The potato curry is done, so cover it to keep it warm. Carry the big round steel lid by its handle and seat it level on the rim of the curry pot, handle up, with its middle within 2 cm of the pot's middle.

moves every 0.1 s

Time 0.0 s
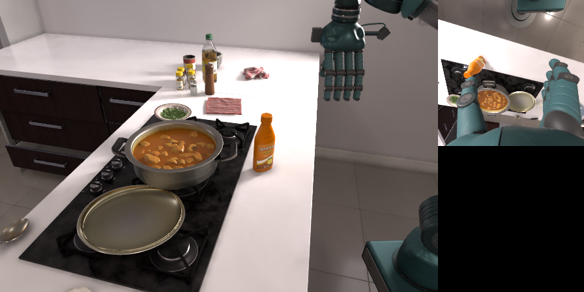C533 R571582447500600500502500400126t500424645i535574647m512574647r488574647l465574647

hold
R498501500500501500500t500503500i500496500m500496500r500496500l500496500
R495504499500502501500t500507500i500493500m500493500r500493500l500493500
R490508497501504503500t500510500i500491500m500491500r500491500l500491500
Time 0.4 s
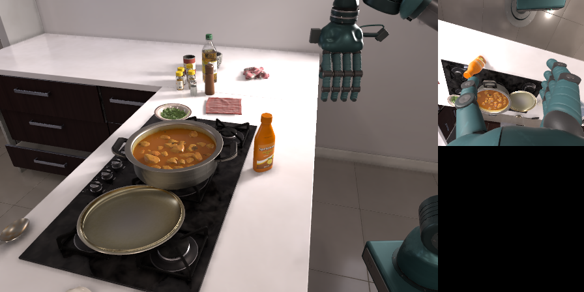C533 R569583446499600500500500400121t500429645i535568647m512568647r488568647l465568647

R485511495501506504500t500510499i500490499m500490499r500490499l500490499
R478515494501508505500t500509499i500490499m500490499r500490499l500490499
R472520493502510507500t500508500i500490500m500490500r500490500l500490500
R467524491502512509500t500507499i500490500m500490500r500490500l500490500
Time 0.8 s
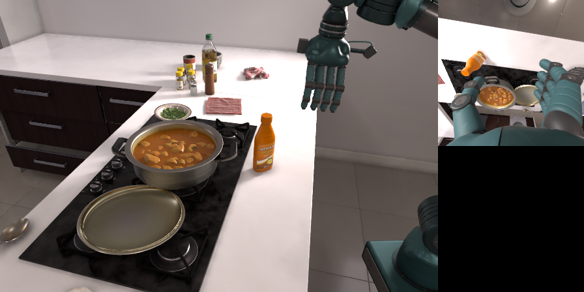C533 R561589444493600503489502401101t500438645i535557646m512557646r488557646l465557646

R464527490501514510500t500507499i500489500m500489500r500489500l500489500
R462528490499515511500t500507499i500488500m500488500r500488500l500488500
R462527490499515511500t500508500i500488500m500488500r500488500l500488500
R463526489497514511500t500509500i500488500m500488500r500488500l500488500
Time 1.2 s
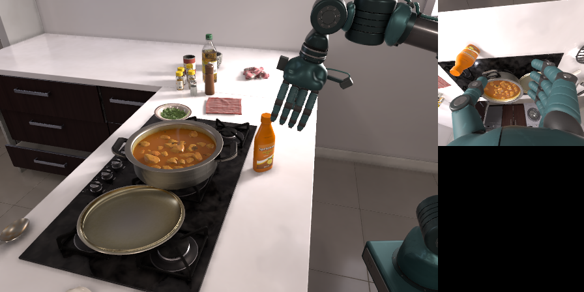C533 R543602440478597506466498406078t500446645i535541647m512541647r488541647l465541647

R463527489496513511500t500510500i500488500m500488500r500488500l500488500
R463528490495514512500t500511500i500488500m500488500r500488500l500488500
R462528490494514512500t500511500i500489500m500489500r500489500l500489500
R463527491493514511500t500511500i500495500m500495500r500495500l500495500
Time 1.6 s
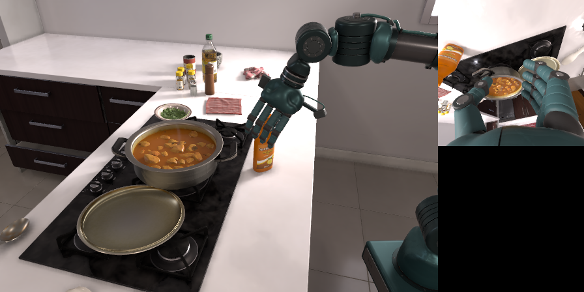C533 R527613436464593505449485415054t500456645i535528647m512528647r488528647l465528647

R464526491492514511500t500511500i500496500m500496500r500496500l500496500
R464526491492513511500t500511500
R466525491491513511500t500512500
R467525492490513510500t500503499i500498500m500498500r500498500l500498500
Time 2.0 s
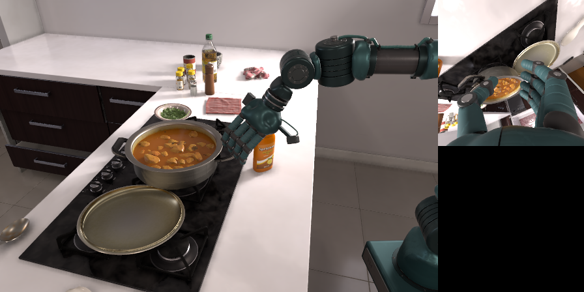C533 R513624432451587502437467429041t500467645i535526647m512526647r488526647l465526647

R469525493489513510500t500511497i500495499m500495499r500495499l500495499
R471527493489512509500t500503500i500499500m500499500r500499500l500499500
R473527494489512509500t500502500
R476528494488512509500t500508499i500498500m500498500r500498500l500498500
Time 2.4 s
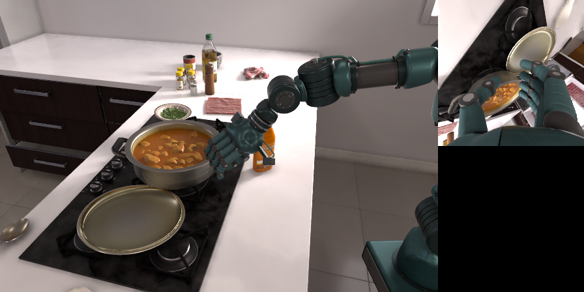C533 R500635430441581499431449448035t500471644i535524646m512524646r488524646l465524646

R478529495488512508500t500502500i500502500m500502500r500502500l500502500
R481529495488512508500
R482530495487512508500t500499501
R484530496487511507500
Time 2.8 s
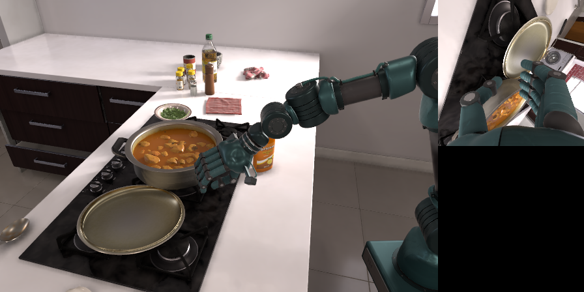C533 R492647427432573496431434471034t500473644i535525646m512525646r488525646l465525646

R484530497487511507500
R485529497487510507500
R487527496488509506500
R488522497489508505500
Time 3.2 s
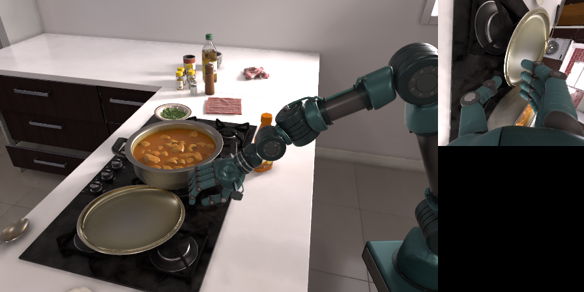C533 R486659426425566494434425493035t500473644i535525646m512525646r488525646l465525646

R490518497491507504500
R493514498494505503500
R496509499496503502500
R498505500
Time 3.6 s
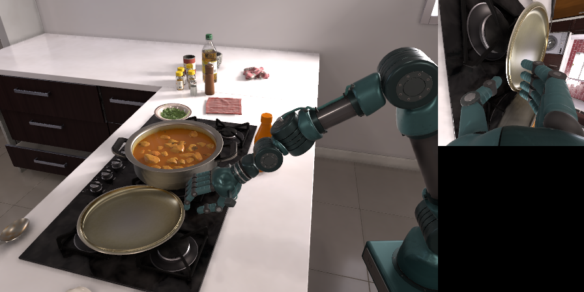C533 R483664425422562493437422504035t500473644i535525646m512525646r488525646l465525646

R499502500499501501500
hold
hold
hold
R497503500
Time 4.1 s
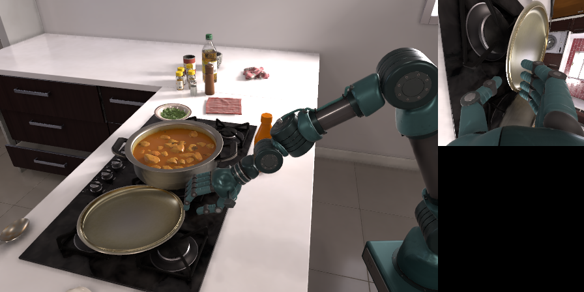C533 R483664425421562494438422505035t500473644i535525646m512525646r488525646l465525646

R494506500
R490511499
R488514499
R485517499
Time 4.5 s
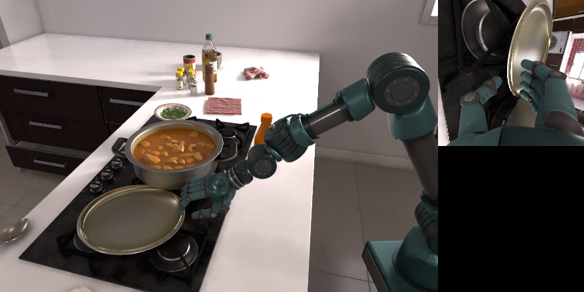C533 R478669425422562494438422505035t500473644i535525646m512525646r488525646l465525646

R483517499
R484515499
R487511499
R491506499
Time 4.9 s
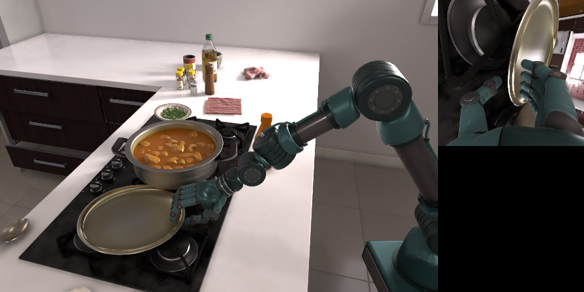C533 R473674425422562494438422505035t500473644i535525646m512525646r488525646l465525646

R494504499
R497502499
hold
hold
Rt500502500i500499500m500499500r500499500l500499500
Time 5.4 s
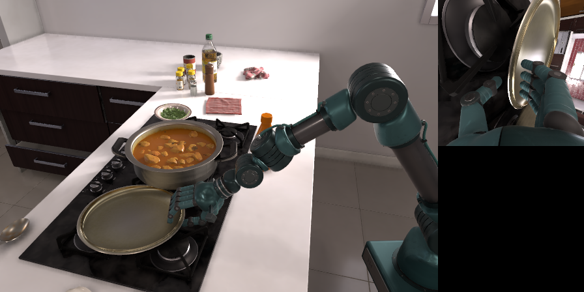C533 R471675424421562494438422505035t500473644i535525646m512525646r488525646l465525646

Rt500505500i500495500m500495500r500495500l500495500
Rt500505500
Rt500505500i500495500m500495500r500495500l500495500
Rt500505500i500495500m500495500r500495500l500495500
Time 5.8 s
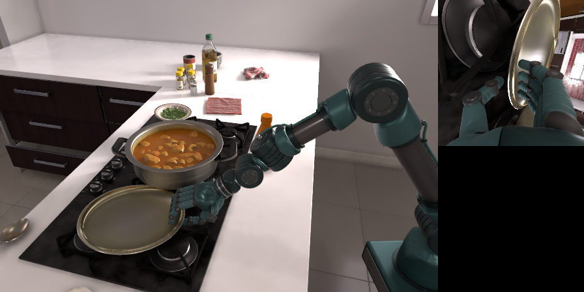C533 R471675424422562494438422505025t500477644i535520646m512520646r488520646l465520646

Rt500505500i500496500m500496500r500496500l500496500
Rt500505500i500495500m500495500r500495500l500495500
Rt500505500i500495500m500495500r500495500l500495500
Rt500505500i500495500m500495500r500495500l500495500
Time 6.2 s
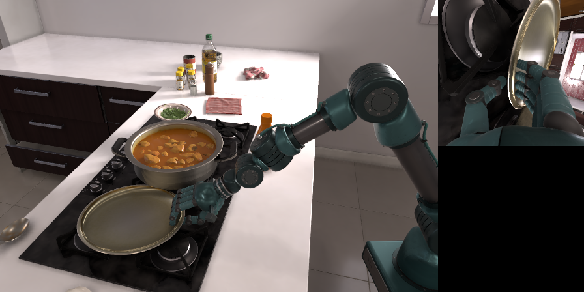C533 R471675424421562494438422505016t500482644i535516647m512515646r488515646l465516647

Rt500505500i500501500m500495500r500495500l500501500
Rt500505500i500501500m500495500r500495500l500501500
Rt500505500m500499500r500499500
Rt500505500m500501500r500500499
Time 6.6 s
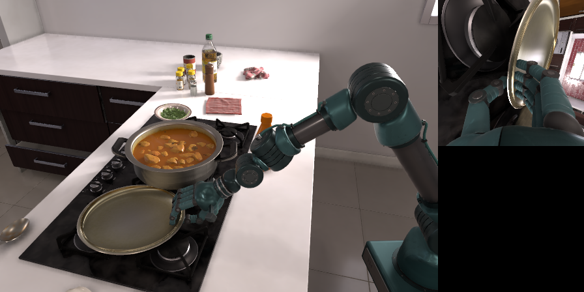C533 R471675424421561494438422505008t500487644i535516647m512512647r488512647l465516647

Rt500505500
Rt500505500
Rt500501500i500499500m500498500r500499500l500499500
Rt500506497i500496499m500495499r500496499l500496499
R500500500t500515491i500492497m500492496r500492497l500492497
Rt500523485i500489496m500488495r500489496l500489496
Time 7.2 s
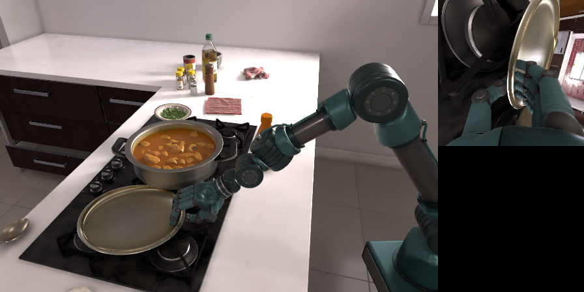C533 R471675424421562494438422505000t500494642i535513646m512511646r488512646l465514646

Rt500523485i500489496m500488495r500489496l500489496
Ri500489496r500489496l500489496
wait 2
R500500499
R500500498
R499499495
R498497492
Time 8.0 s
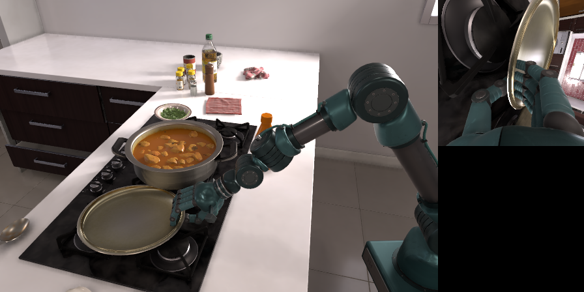C533 R471675424421561494438421505000t500494642i535513646m512511646r488511646l465513646

R496495489
R495494487
R494492485
R494491484
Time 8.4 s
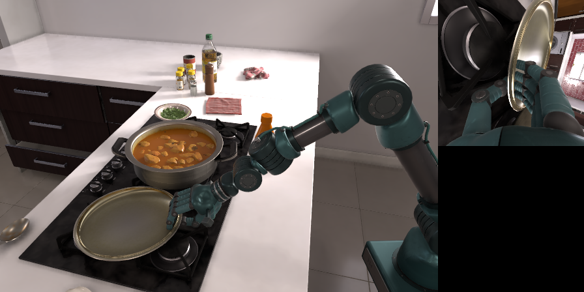C533 R469673418421562494438422505000t500494642i535513646m512511646r488511646l465512645

R494489484
R496487485499499500500
R500481488
R504475490498500500500
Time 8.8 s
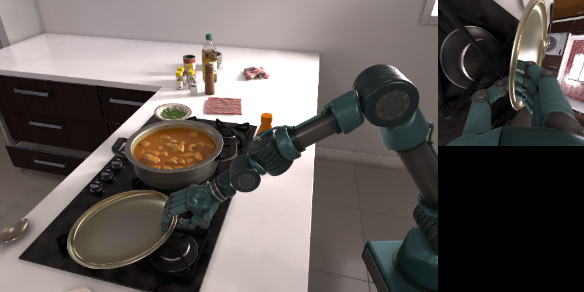C533 R467668412421562494438422505000t500494642i535513646m512511646r488511646l465513646

R508467493496501500500
R510461496496502500500
R513456498495502499500
R513454498495502499500t500520488m500488495r500488495
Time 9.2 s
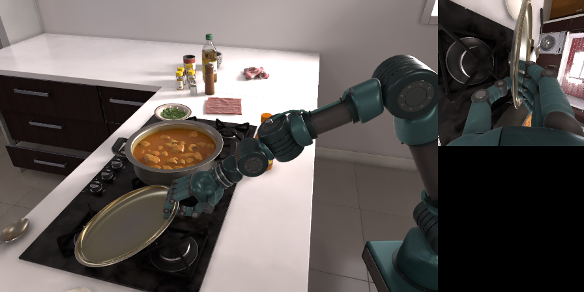C533 R471652410422562493438422511000t500495641i535513646m512511646r488511646l465513646

R512454500493504500500
R511457500491505500500i500488495l500488495
R509460500489507499500
R506461500487508499500t500518490i500485493r500487494
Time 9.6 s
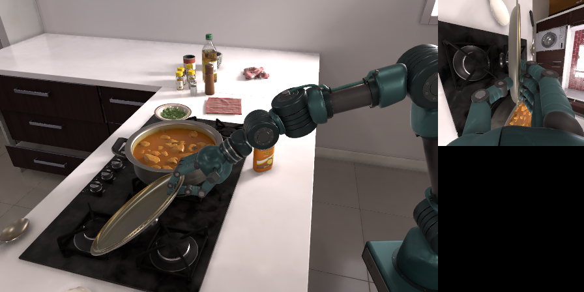C533 R476635410423563491437426525000t500496641i535516648m512512647r488512647l465514647

R505463500485509500500
R505464501483510500500
R504467500483511499500
R503470501483511499500
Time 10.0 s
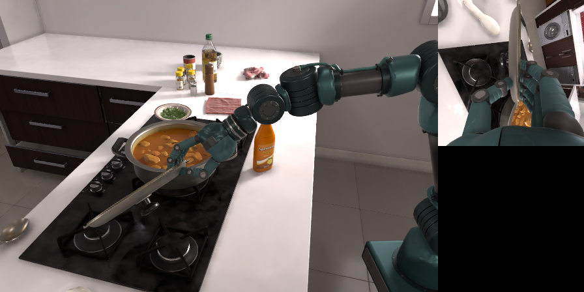C533 R478621410424563488440437550000t500496641i535515648m512512647r488512646l465514647

R502476500483510500500
R500482499483510500500t500517491i500484492
R498487498484511499500
R497491498484511499500
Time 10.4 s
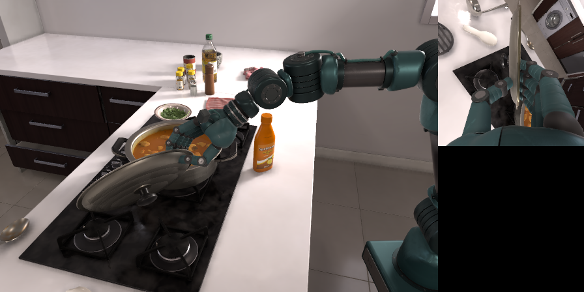C533 R478613409424563485448454572000t500496641i535515648m512512647r488511646l465513646

R497494498484511500500
R497495499483511500500
R497494499483511500500
R496494499484510500500
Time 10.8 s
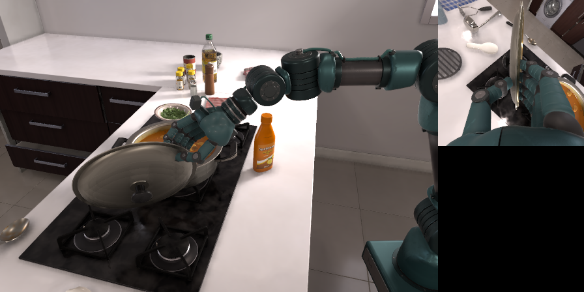C533 R477611409423561483460475588000t500495641i535515647m512511647r488511646l465512646

R496494498484510500500
R497495498483511500500t500517492i500483492m500487494l500491497
R497495497483511500500
R497496498484510500500
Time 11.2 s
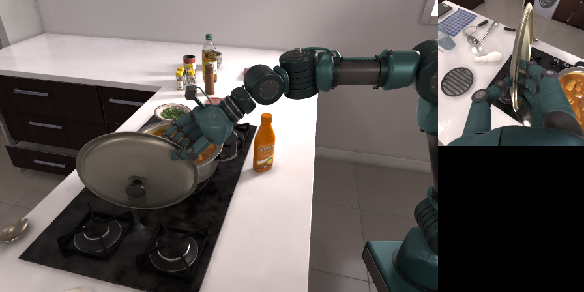C533 R475609408422559480474498597000t500495642i535515647m512511647r488510646l465511645

R497497498483509499500
R497497498483509499500t500519490r500490496l500494498
R496498498483509500500
R496499498483509500500i500483491r500491496l500497499
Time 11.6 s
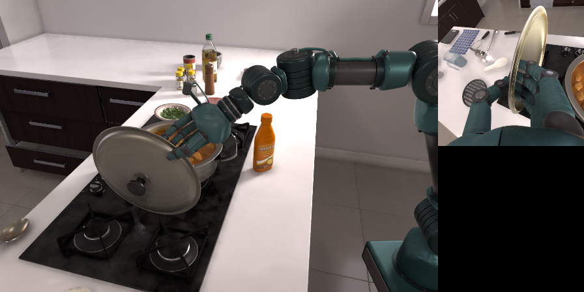C533 R473608407421556477488523597000t500494643i535515647m512511647r488509645l465509645

R497500498483509500500
R497499498483509500500
R496499499483509500500
R496500499483509499500
